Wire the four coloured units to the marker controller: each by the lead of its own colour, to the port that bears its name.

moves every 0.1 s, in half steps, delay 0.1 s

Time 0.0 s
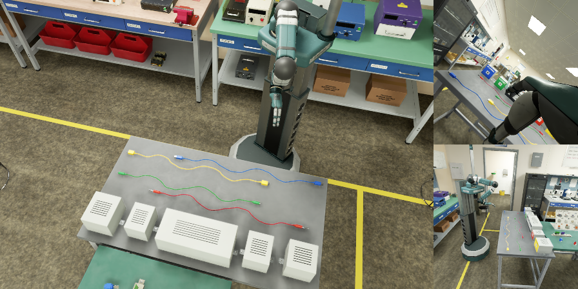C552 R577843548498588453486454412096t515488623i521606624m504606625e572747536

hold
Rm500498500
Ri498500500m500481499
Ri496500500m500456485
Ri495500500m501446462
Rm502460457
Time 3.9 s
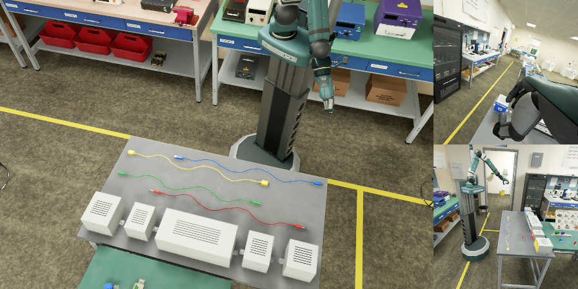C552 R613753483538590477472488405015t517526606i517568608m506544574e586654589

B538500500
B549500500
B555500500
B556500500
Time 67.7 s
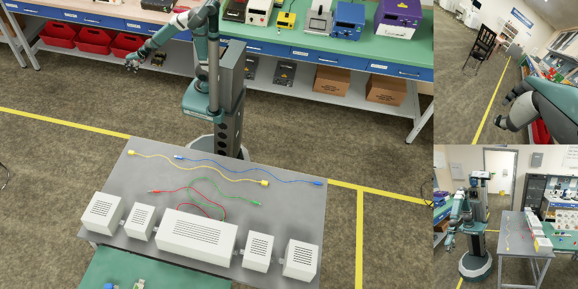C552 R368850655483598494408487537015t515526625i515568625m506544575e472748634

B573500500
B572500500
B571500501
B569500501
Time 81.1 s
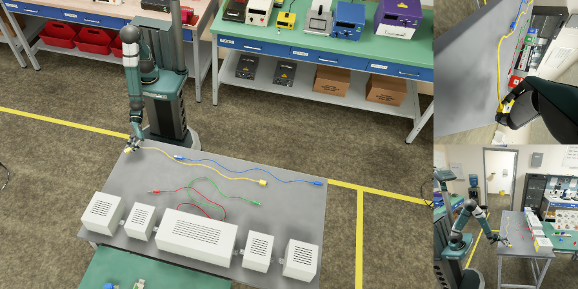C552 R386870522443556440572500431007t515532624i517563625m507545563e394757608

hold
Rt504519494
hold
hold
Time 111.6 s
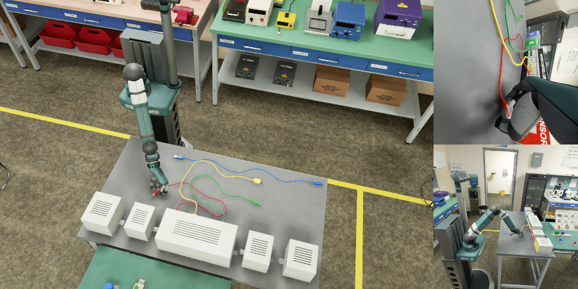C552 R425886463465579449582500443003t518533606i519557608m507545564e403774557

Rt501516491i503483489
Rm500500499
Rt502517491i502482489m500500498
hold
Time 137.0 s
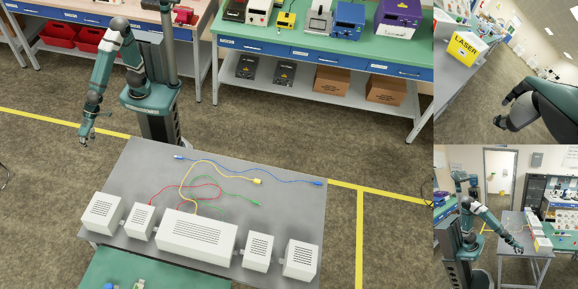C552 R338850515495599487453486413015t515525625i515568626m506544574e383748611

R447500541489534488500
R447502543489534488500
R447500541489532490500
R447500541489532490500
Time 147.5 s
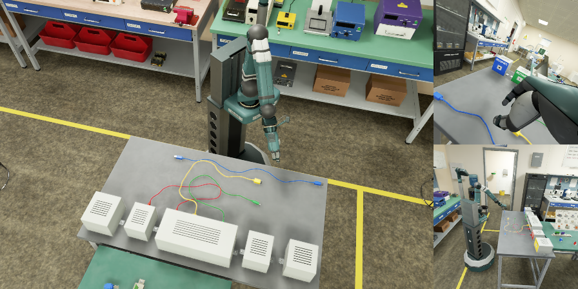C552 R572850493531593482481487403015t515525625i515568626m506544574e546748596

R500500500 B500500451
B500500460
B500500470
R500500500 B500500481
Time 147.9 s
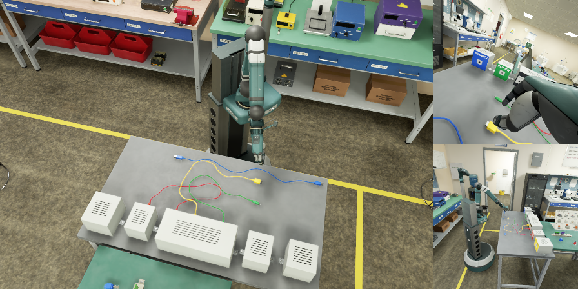C552 R554850488528593477467487407015t515525625i515568626m506544574e544748595

R502500501 B500500492
hold
hold
hold
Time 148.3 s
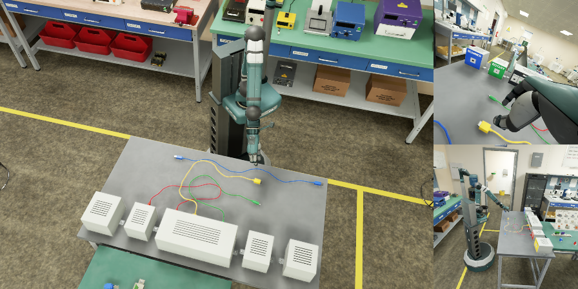C552 R550850488527593476463487408015t515525625i515568626m506544574e543748594

R498542495t500497500i500503500 B500500500
R495582490
R493600485501500503500
R492592487
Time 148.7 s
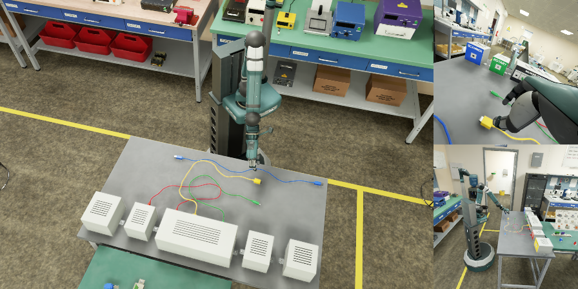C552 R549861486526594477463487408019t515523625i515570626m506544574e543749586

R496556494
R498518499
hold
hold
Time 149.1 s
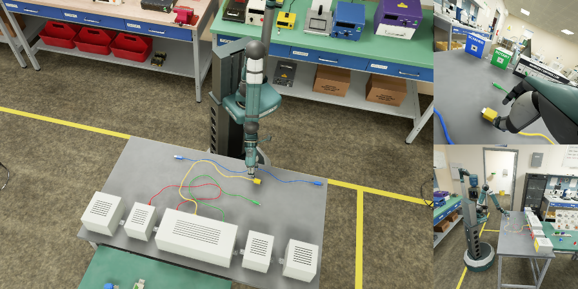C552 R548871485526594477464487408020t515523625i515570626m506544574e543752572

R503518484513500500500
R507534473523498500500
R507538475519498500500
R505532487511498500500
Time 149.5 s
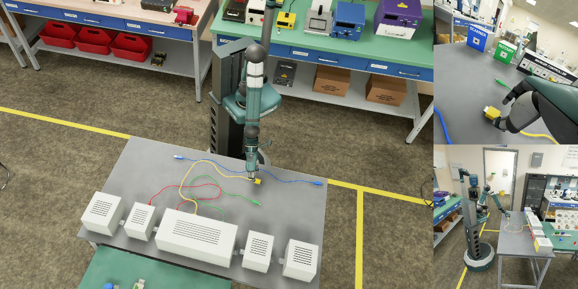C552 R549876482526596487464497407020t515523625i515570626m506544574e543754567

R503528497
R502524501
R499516502500500500500
hold
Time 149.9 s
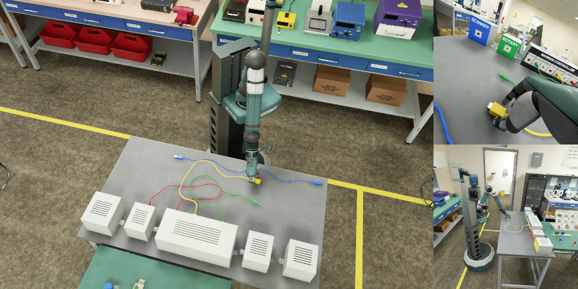C552 R550882481526596490465500406020t515522625i515570626m506544574e543757560

hold
hold
Rt500507500i500494500
hold
Rt500507500i500493500
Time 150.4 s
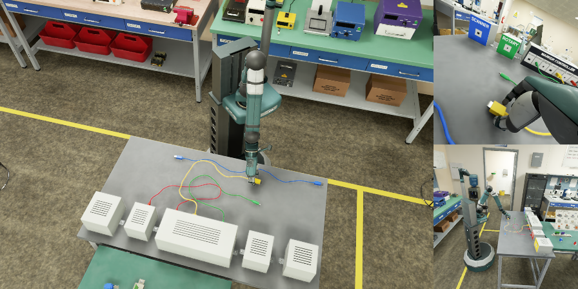C552 R550882481526596490465500406015t515526625i515568626m506544574e543757560

Rt500505500i500493500
Rt500505500i501493500
Rt500503498i501495498
Rt500507498i501492497m500500497
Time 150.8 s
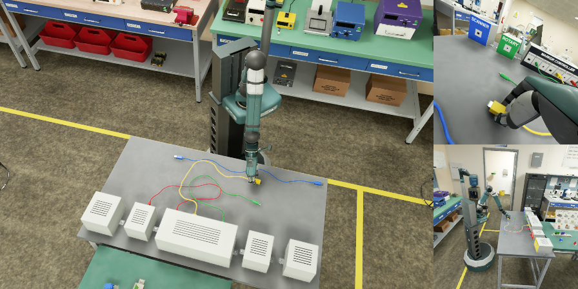C552 R550882481526596490465500406009t515530625i515563627m506544574e543757560

Ri501493497
Rt501509498i501492498m500500497
Ri501493498m500500497
hold
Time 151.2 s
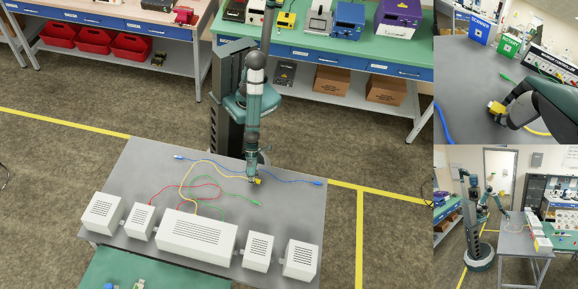C552 R550882481526596490465500406009t515529625i516562626m507544571e543757560

Rm500500497
hold
R500500500499506496500m500500497
R499500497494516487500
R498502495491522482500
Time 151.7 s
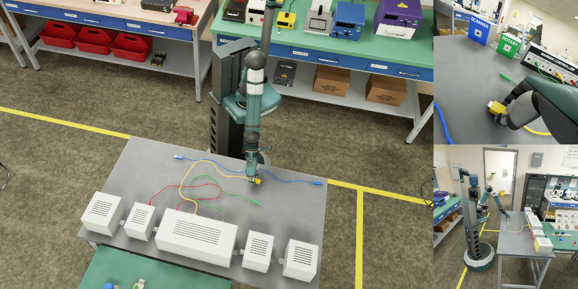C552 R550882481527596489463500407009t515530625i516562626m507544567e543757560

R498502495490522481500i501492498m500501498
R498502495488522481500
R498502495486522478500
R499504497486522478500
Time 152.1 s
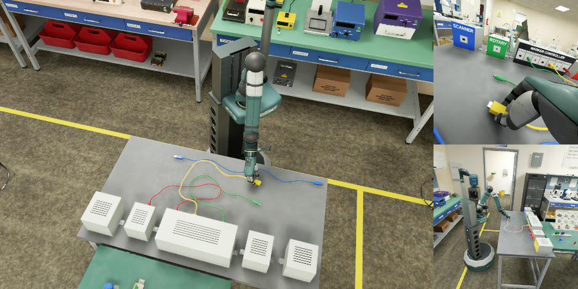C552 R550882480537590477449499414009t515530625i515562626m507545565e543758558

R499504496484520480500
R498504495484518480500
R498506495482518479500
R498506495480516478500
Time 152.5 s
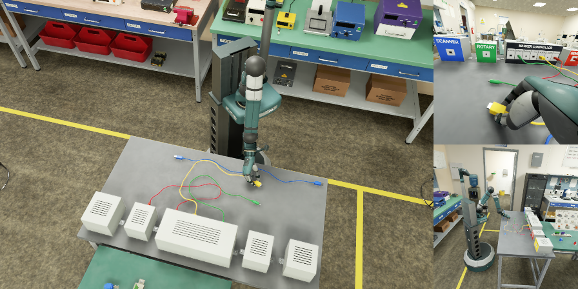C552 R550883478546580461436500423009t516530625i515562626m507545564e543760553

R500506494479514480500
R500506494479514480500
R500506494478512479500
R500504494483510483500
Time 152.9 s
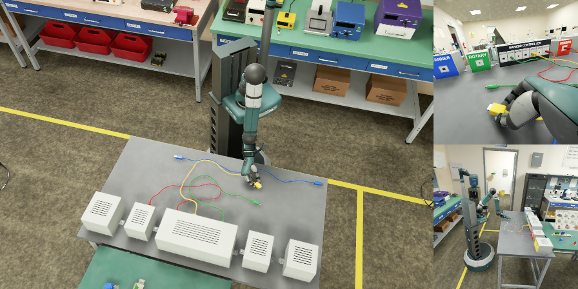C552 R550883477552565445427500431009t516530625i515562626m507545564e542766546

hold
R500502500
hold
R500502500500500500500
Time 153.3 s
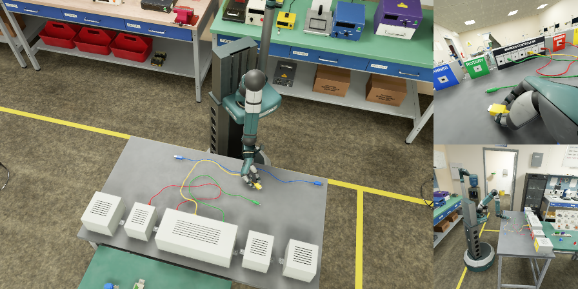C552 R550883476554556438425500434009t516530625i515562626m507545564e542769542

hold
R500500500t500514496i502488496m500499501
Rt501520494i503481494
Rt501521493i503480493m500500499
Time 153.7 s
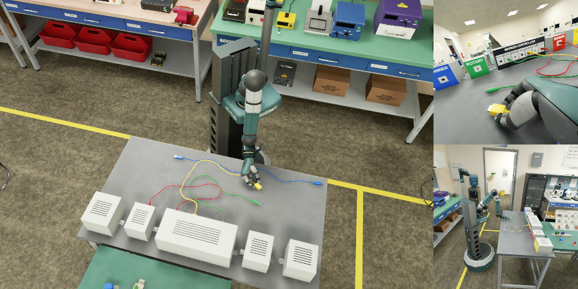C552 R550883476554556438425500434008t516530625i516562626m507545564e542769542

Rt501521493
hold
hold
R500476494
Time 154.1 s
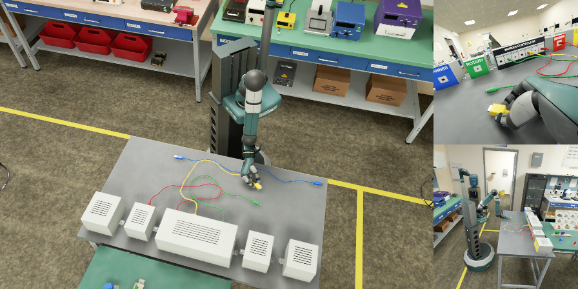C552 R550883476554556438425500434008t516531624i515562626m507545564e542769542

R500450489
R501440490
R501444490
R501464492
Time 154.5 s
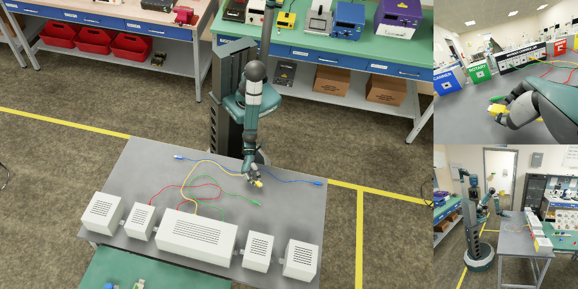C552 R550873474554556438425500434008t515531624i515562626m507545564e543763550

hold
hold
hold
B504500500
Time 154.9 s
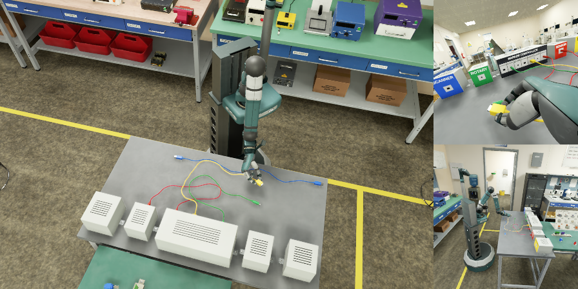C552 R550870473554556438425500434008t515531624i515562626m507545564e543760554

B516500500
B532500500
B545500500
B549500500
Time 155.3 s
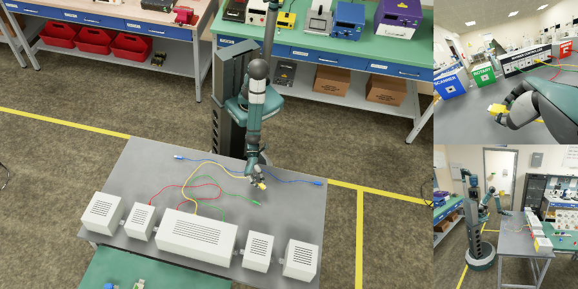C552 R555870465555556438425500434008t515531624i515562626m507545564e546760548

R500500500 B545500501
B535500501
B519500500
hold
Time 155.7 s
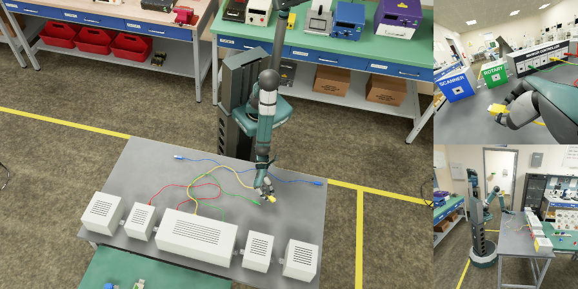C552 R565871449555556438425500434008t515531624i515562626m507545564e556760532

hold
hold
hold
hold
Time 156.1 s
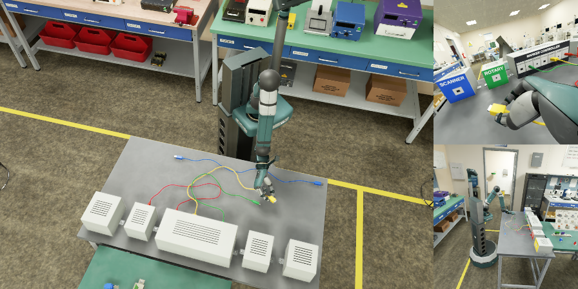C552 R564870450555556438425500434008t515531624i515562626m507545564e557760531

hold
R483482500500504500500
R466464499500508500500
R459456503500508500500
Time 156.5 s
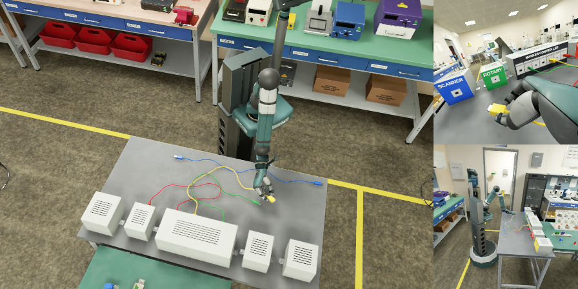C552 R562868450553556437423500436008t515531624i515562626m507545564e556759533

R460458501502510501500
R460458499502510501500
R460456501500510500500
R460458501499508502500
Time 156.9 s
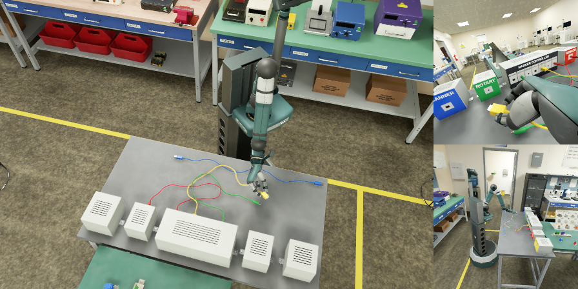C552 R553858450549557434419501441008t515531624i515562626m507545564e554754543

R458458500501508503500
R458458500502510501500
R460458501500510500500
R460458501500510500500
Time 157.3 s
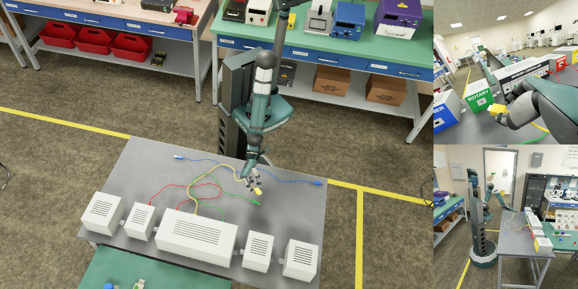C552 R544849450544557431415501447008t515531624i515562626m507545564e554751553

R458458500500510500500
R458458500502508501500
R460458501502508501500
R460456501500508500500
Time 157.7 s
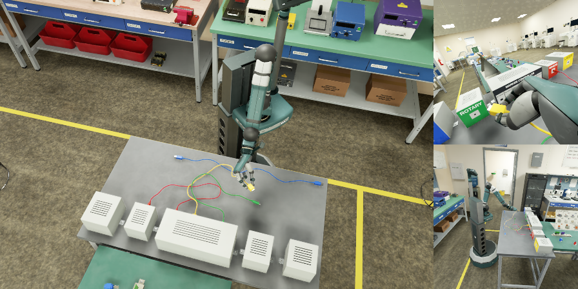C552 R536840449539558429412501452008t515531624i515562626m507545564e554749561

R460458501500508500500
R458458500500508500500
R458458500500508500500
R458458500502508501500
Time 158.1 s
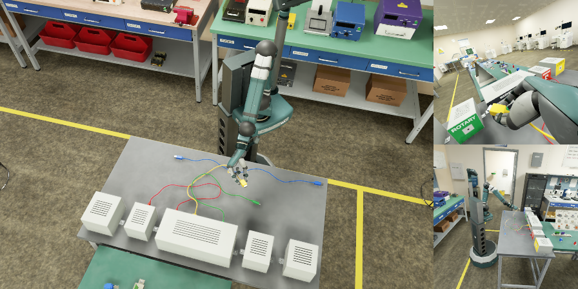C552 R527831449535558426409501458008t515531624i515562626m507545564e555748567

R455456501502508501500
R441444500500512500500
R423434501500516500500
R413434501502516501500
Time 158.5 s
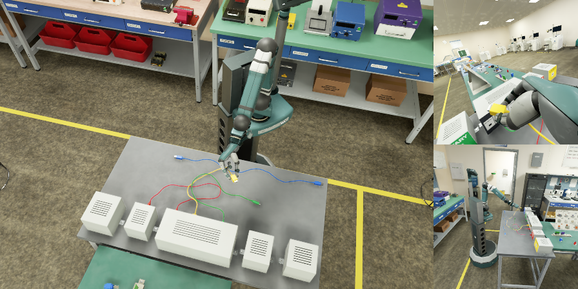C552 R515820449529558424406501465008t515531624i515562626m507545564e556748571

R406442501502518501500
R402454502502518501500
R396464502501518503500
R391476502501518503500
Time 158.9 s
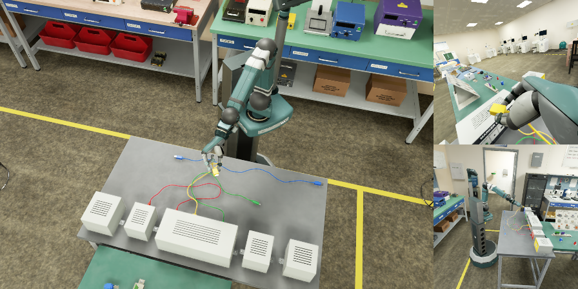C552 R495808449519560422403501478008t515531624i515562626m507545564e555748570

R389484503502518501500
R388498505502518501500
R387512507500518500500
R390524510500516500500
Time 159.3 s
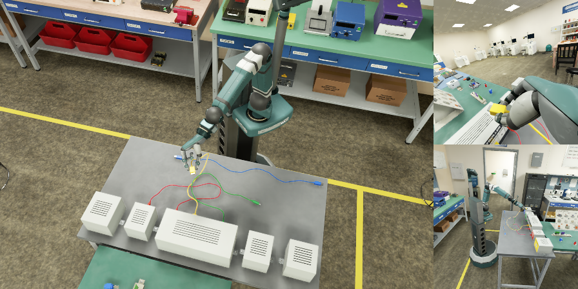C552 R472806449508561421400501490008t515531624i515562626m507545564e548749563

R394532514502516501500
R399542516502514501500
R407550518502514501500
R424548516500512500500t503521493m500500499
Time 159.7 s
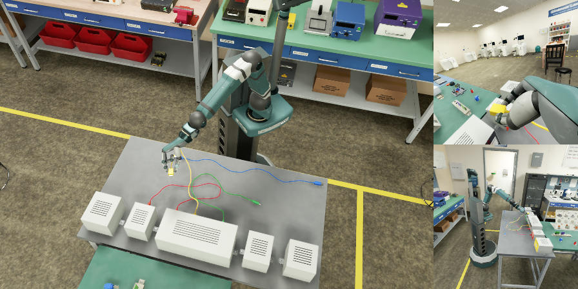C552 R449814451500562422400502501008t515531624i515562626m507545564e538753554

R444540514500508500500
R454536516500506500500
R457536515500506500500
R457538513500506500500
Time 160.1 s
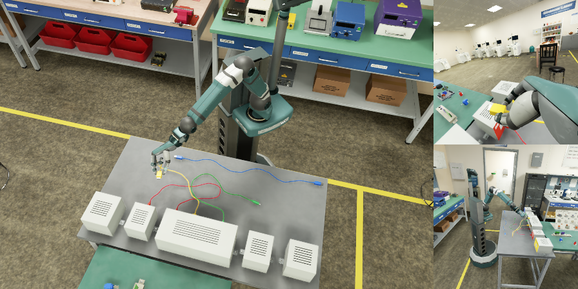C552 R437822454495562422400502508008t516531624i515562626m507545563e529757549

R457538513500506500500
R457538513502506501500
R457538515502506501500
R457538513500506500500
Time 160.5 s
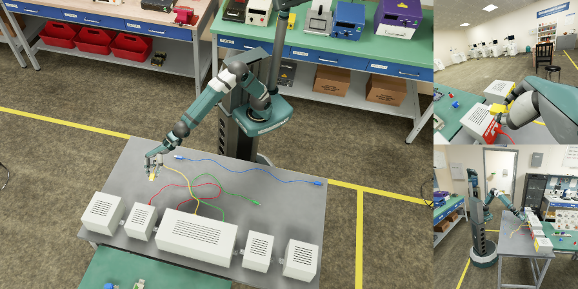C552 R428831456492563423401502512008t516531624i515562626m507545563e523761546

R459540513500506500500
R459540513500506500500
R457538513500506500500
R457538513502506501500
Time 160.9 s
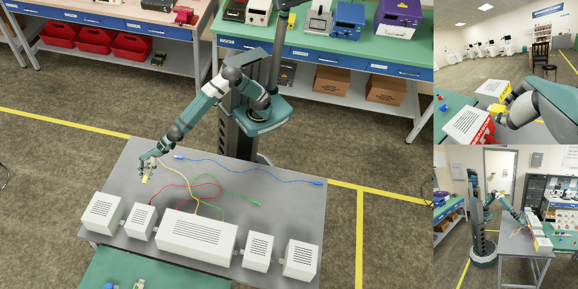C552 R419839458489563423401502516008t516531624i515562626m507545563e516765543

R457538513
R459538513500504500500
R457540515500506500500
R444550514500506500500
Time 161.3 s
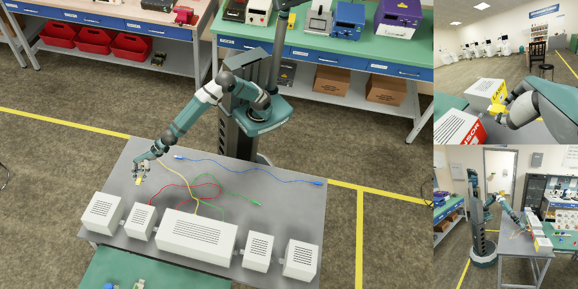C552 R410848460486564424402502519008t516531624i515562626m507545563e509771541

R430562513500508500500
R425566510500508500500
R427560508502506501500
R433552504502504501500
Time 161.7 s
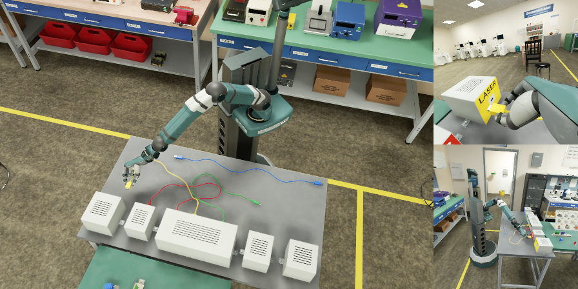C552 R395861462483564425403503524008t516531624i515562626m507545563e499783538

R436548496500504500500
R440542490
R448534486500502500500
R469518491
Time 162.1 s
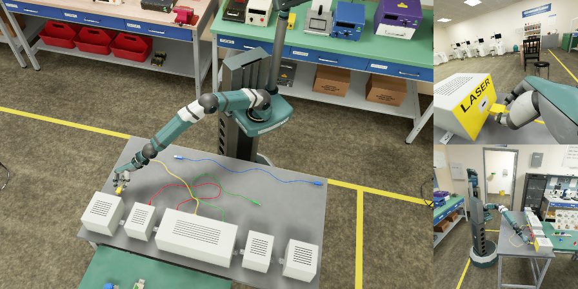C552 R382871461481565426404503527008t516531624i515562626m507545563e490800535

hold
R499496502
R499498502
hold
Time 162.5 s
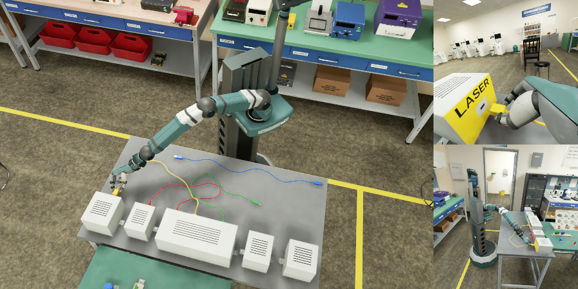C552 R379872460481565426404502527008t516531624i515562626m507545563e488806534

R499500497
R495500490504496501500
R490500480508494503500
R493500485508494503500
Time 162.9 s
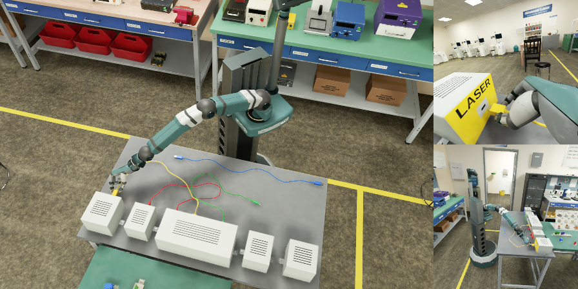C552 R378873459482566427403501525008t516531624i515562626m507545563e487807534

hold
R500498500
hold
hold
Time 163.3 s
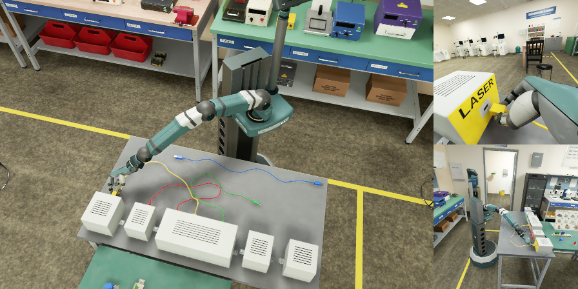C552 R377873457483568429403500523008t516531624i515562626m507545563e487810533

R500498494t501521493i504480492
R498498489
R496500486500498500500
R495500490
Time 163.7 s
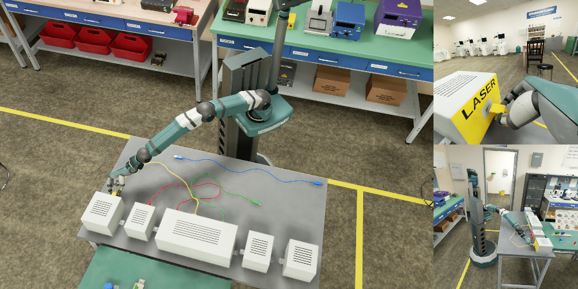C552 R377873455483568428403500523008t515531624i517561626m507545563e487812532

R498498493
hold
Rt506520493
hold
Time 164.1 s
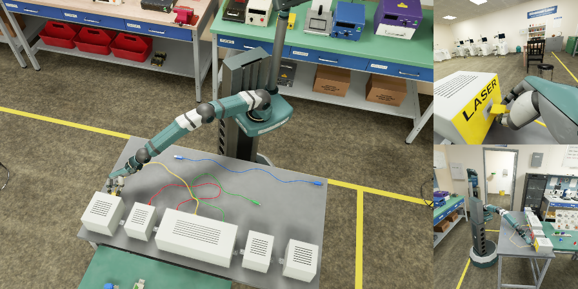C552 R377873455483568428403500523007t513531624i517562626m507545563e486814532

R501500496498500499500
R501502496487506500500
R503502497475512498500
R503502497471516498500
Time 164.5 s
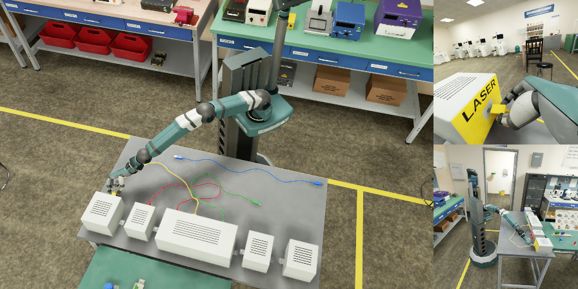C552 R377873455481564425403502526007t513531624i517562626m507545563e486813532

R503500497469514498500
R503502497469514498500t508519494
R503500497470512496500
R501500498480508497500
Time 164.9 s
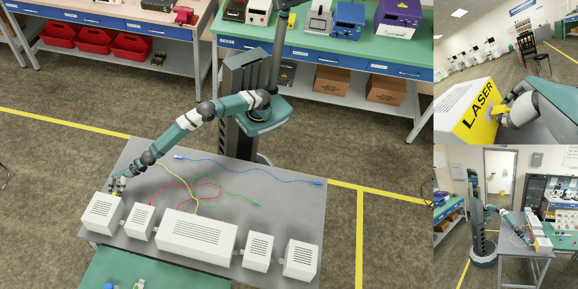C552 R378873454474546415407511535007t515531624i517562626m507545563e487811532

R500500500t502520493i502479492
hold
hold
hold
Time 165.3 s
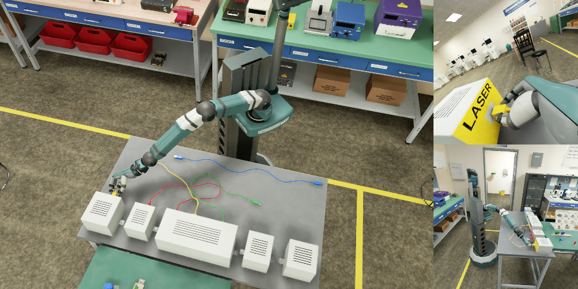C552 R378872455472541413408514536007t514531624i518562626m507545563e487811532

hold
hold
hold
hold
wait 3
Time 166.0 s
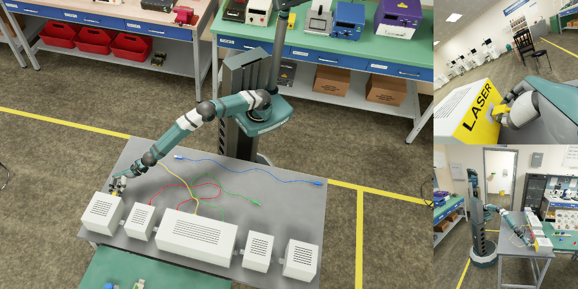C552 R378872455472541413408514536007t514531624i518562626m507545563e487811532

hold
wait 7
R497502497497500508500
R498504495493498513500
R499504496494500511500
